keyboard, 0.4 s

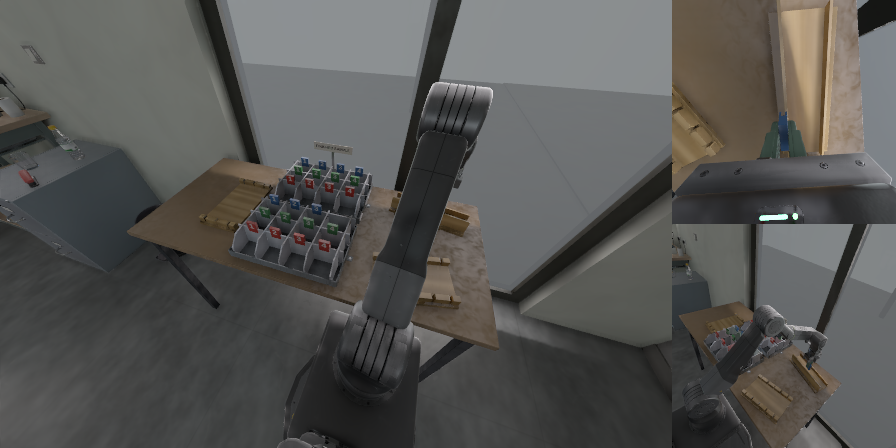R 397 561 671, 0 100 0, 49 0 87, 10. Base. Head 19 46. Camera 691, 0 72 69, 100 0 0

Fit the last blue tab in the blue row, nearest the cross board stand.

> a86 r15 s11 q2 x10
